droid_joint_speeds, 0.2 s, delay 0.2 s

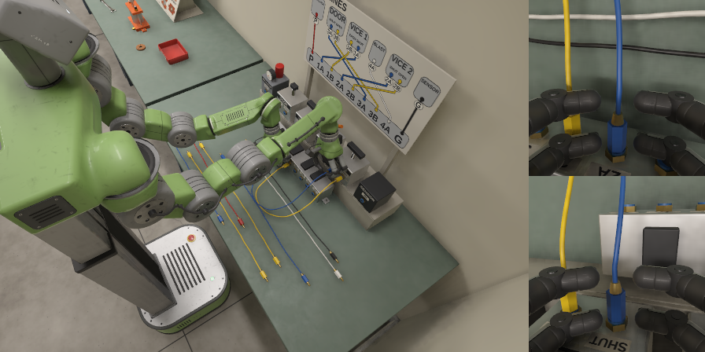R joints -7 39 38 23 116 128 48, 660 -207 127, -1 -31 -95, 0 95 -31, 22, tips 19 -19 130, 18 19 130, -18 21 131, -18 -19 130. L joints -17 16 31 57 156 119 70, 569 -22 34, 3 -31 -95, -1 95 -31, 22, tips 19 19 131, 18 -19 130, -18 -19 131, -18 21 131. Torso joints 720. Base. Camera 132 -598 1049, 29 45 -84, 85 -52 2

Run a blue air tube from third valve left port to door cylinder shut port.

[0.05, -0.67, 0.95, 0.04, -0.42, 0.69, -0.13, 0.83, 0.000, 0.000, 0.000, 0.000, 0.000, 0.000, 0.000, -0.015, -0.001, 0.000, 0.000, 0.000, -0.06, -0.33, 0.42, 0.32, -0.51, 0.63, 0.35, 0.83, 0.000, 0.000, 0.000, 0.000, 0.000, 0.000, 0.000, 0.000, 0.000, 0.000, -0.017, -0.006, 0.000, 0.000, 0.000, 0.00]
